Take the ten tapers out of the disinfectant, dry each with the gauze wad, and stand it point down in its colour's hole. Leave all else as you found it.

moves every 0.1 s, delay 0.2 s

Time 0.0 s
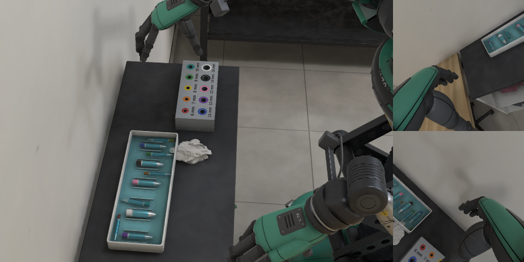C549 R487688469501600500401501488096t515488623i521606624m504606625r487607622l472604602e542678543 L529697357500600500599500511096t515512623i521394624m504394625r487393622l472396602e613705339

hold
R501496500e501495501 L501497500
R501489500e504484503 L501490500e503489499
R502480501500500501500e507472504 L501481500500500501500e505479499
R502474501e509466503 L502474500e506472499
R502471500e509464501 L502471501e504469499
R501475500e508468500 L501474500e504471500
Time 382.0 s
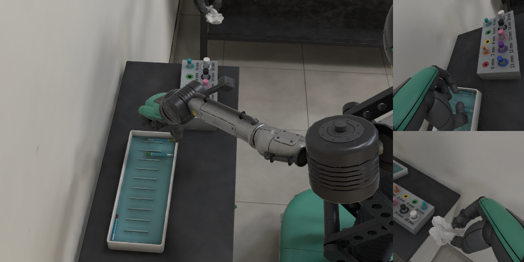C549 R507712536505593463401500486007t510529625i524552626m509552628r490543556l478542551e605644587 L485725445501600500548500412007t517470606i518439607m506457574r490460566l479461559e549646365

L494515494501533501500
L496512496501526501500
L497508497500517501500
L499504498499509501500
L500501499
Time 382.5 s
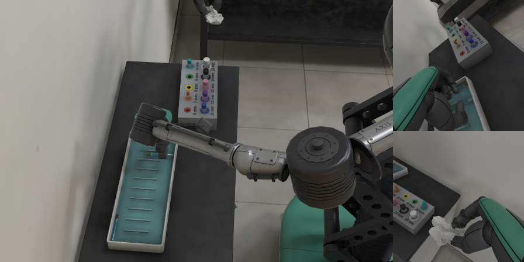C549 R507712536505593463401500486007t510529625i524552626m509552628r490543556l478542551e605644587 L482732442501600501496501400007t517469607i518438608m506457574r490460566l478461560e546662374

L500500500500500500500
hold
L500501500
L500504500
L500509500
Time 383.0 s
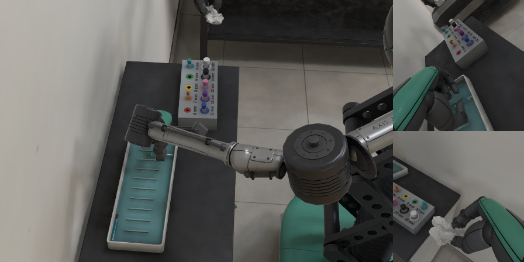C549 R507712536505593463401500486007t510529625i524552626m509552628r490543556l478542551e605644587 L482733442500600501492501400007t517469607i518438608m506457574r490460566l478461560e545663376

L500513499499500500500
L500513499
L500511499
L500508500
L500505499
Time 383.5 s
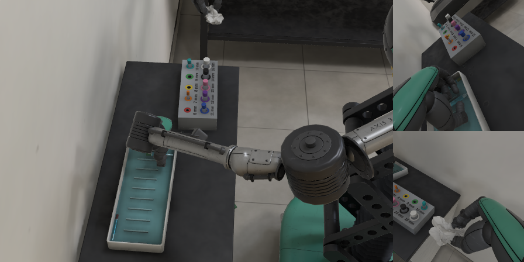C549 R507712536505593463401500486007t510529625i524552626m509552628r490543556l478542551e605644587 L482738441500600500492500400007t517469607i518438608m506457574r490460566l478461560e545665378

L500503499
L500502498
L500502499
L500502499
L500502499
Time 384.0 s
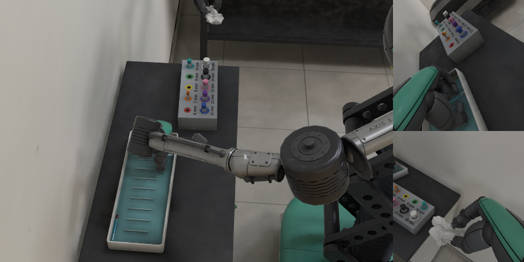C549 R507712536505593463401500486007t510529625i524552626m509552628r490543556l478542551e605644587 L482741441500600500492500400007t517469607i518438608m506457574r490460566l478461560e545667378

L500502499
hold
hold
L500500500
hold
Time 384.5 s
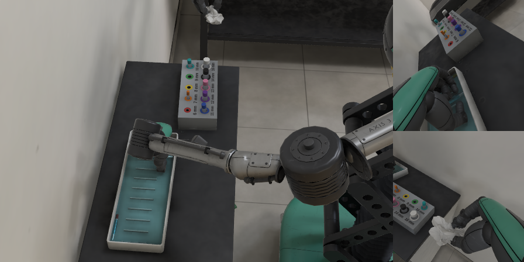C549 R507712536505593463401500486007t510529625i524552626m509552628r490543556l478542551e605644587 L482742441500600500492500400007t517469607i518438608m506457574r490460566l478461560e545667379

hold
L500501500
hold
L500500500i499499500
hold
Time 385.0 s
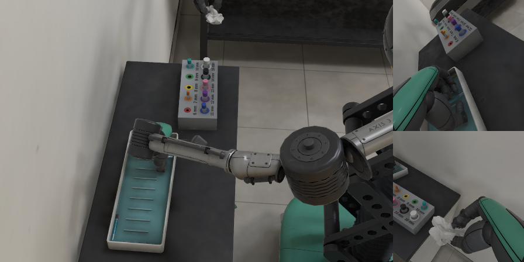C549 R507712536505593463401500486007t510529625i524552626m509552628r490543556l478542551e605644587 L482742441500600500492500400007t517469607i518438608m506457574r490460566l478461560e545667379

Lt500499500
hold
hold
hold
Lt500498499i500502500
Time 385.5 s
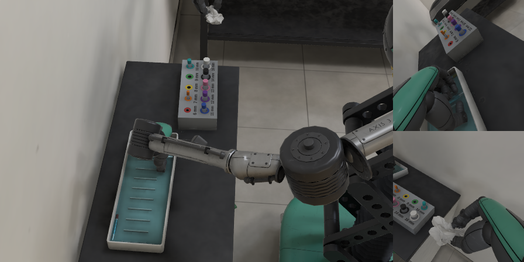C549 R507712536505593463401500486007t510529625i524552626m509552628r490543556l478542551e605644587 L482742441500600500492500400007t517469607i518437608m506457574r490460566l478461560e545667379

Lt500495500i501505500
hold
Li501505500
Li500505500
Lt500499500i500505500
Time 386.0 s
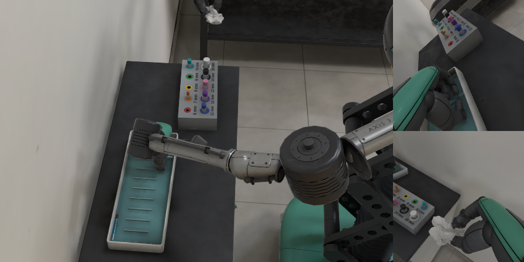C549 R507712536505593463401500486007t510529625i524552626m509552628r490543556l478542551e605644587 L482742441500600500492500400000t518464607i519441608m506457574r490460566l478461560e545667379

L500501500t500502499i500501499
Lt501498498i501504498m500500498r500500498l501500498
L500501499t501496497i501505497m500500497r500500497l501500497
Lm500500497r500500497
Lm500500497r500500497l501500497
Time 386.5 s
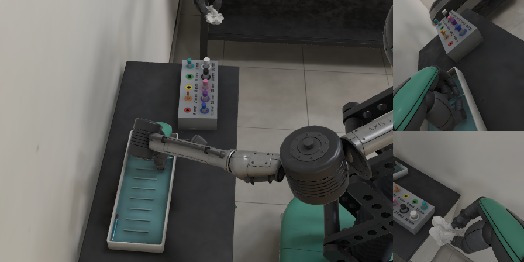C549 R507712536505593463401500486007t510529625i524552626m509552628r490543556l478542551e605644587 L482742441500600500492500400000t518464606i519445607m506457573r490460565l479461559e545667379

Lt500498499i500503499m500500497r500500497
L500501500t500499500i500502500m500500497r500500497l500500498
Lm500500497r500499498l500499498
hold
Lt500497499i500503499
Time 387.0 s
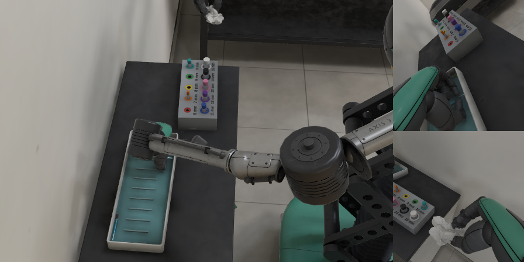C549 R507712536505593463401500486007t510529625i524552626m509552628r490543556l478542551e605644587 L482742441500600500492500400000t518464606i519445607m506457568r490460561l479461555e545667379

Lm500499499r499499499
Lt500496498i501504498l500500499
Lm500499498r500499498l500499498
Lt500495498m500500498r500499498
L501500499m500500498r500499498
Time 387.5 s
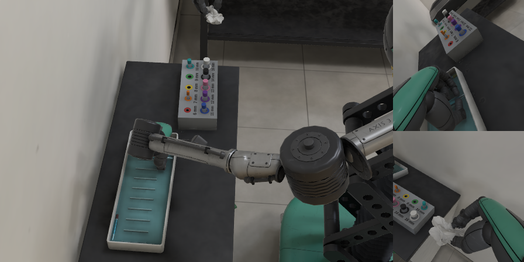C549 R507712536505593463401500486007t510529625i524552626m509552628r490543556l478542551e605644587 L482742441500600500492500400000t518464606i519445607m506456566r490459559l479459553e545667379

Lm500500498r500499498l500499499
hold
Lt500497499
Lt501496499
L500500500
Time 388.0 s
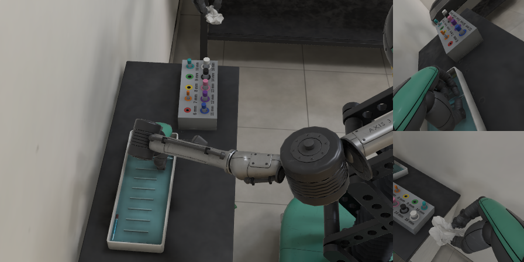C549 R507712536505593463401500486007t510529625i524552626m509552628r490543556l478542551e605644587 L482742441500600500492500400000t517463606i519445608m506455563r490457556l478458551e545667379

L500499500t500497499m500500501l500501500
L500498500i500503499r500500501
L500496500t500498499m500500502r500500502l501501502
L500493500m500500503r500501503
L500489500l501501502
